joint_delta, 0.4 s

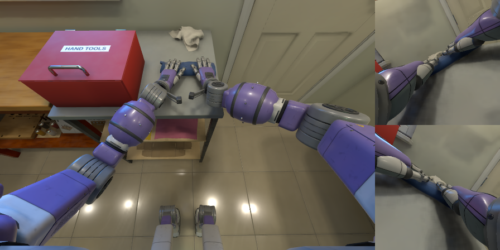R joints 74 28 -82 82 -12 -47 94, 637 -57 819, 45 12 -89, 89 1 45, 29, tips 55 104 74, 27 143 97, 4 154 102, -18 145 97. L joints 45 13 -32 85 -5 -36 36, 622 55 818, 43 -17 -89, -89 11 -45, 29, tips 56 -104 74, 27 -143 97, 4 -153 102, -18 -146 96. Torso joints 451. Base. Head 0 62. Camera 142 0 1316, 47 0 -88, 0 -100 0

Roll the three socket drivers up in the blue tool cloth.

R521475491438511534505501t501500500i500500500r500500500 L537483496437509524494501t500500500i500500500m500500500r501502502 B500500500
